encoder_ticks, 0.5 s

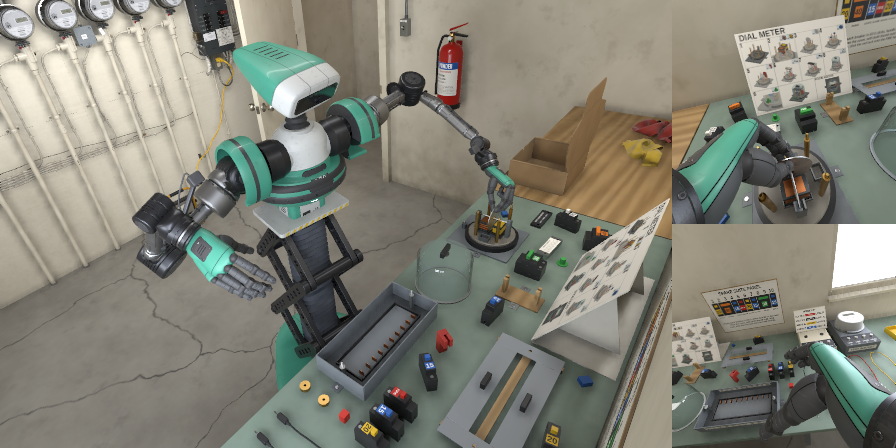R joints 12 62 36 110 -85 88 -140, 422 -375 372, 12 70 -71, 98 -18 -1, 96, tips 15 -12 123, 21 106 124, 4 106 125, -13 107 122, -28 104 102. L joints 52 106 -72 106 127 -22 0, 428 457 123, 15 -46 -88, -97 -25 -4, 0, tips 15 -41 124, 24 -52 125, 6 -53 125, -10 -43 55, -22 -42 51. Torso joints 304. Base. Camera 1066 -623 912, -68 47 -57, 62 78 -9
2187,2756,2462,3296,1077,3050,458,96,15,-12,123,21,106,124,4,106,125,-13,107,122,-28,104,102,2638,3255,1229,3258,3489,1795,2043,0,15,-41,124,24,-52,125,6,-53,125,-10,-43,55,-22,-42,51,304,0,0,2048

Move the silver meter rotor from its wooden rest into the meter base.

2187,2757,2462,3296,1077,3049,458,96,15,-12,123,21,106,124,4,106,125,-13,107,122,-28,104,102,2638,3251,1223,3255,3492,1799,2037,0,16,-43,122,23,-50,124,6,-52,124,-11,-44,55,-22,-42,51,304,0,0,2048
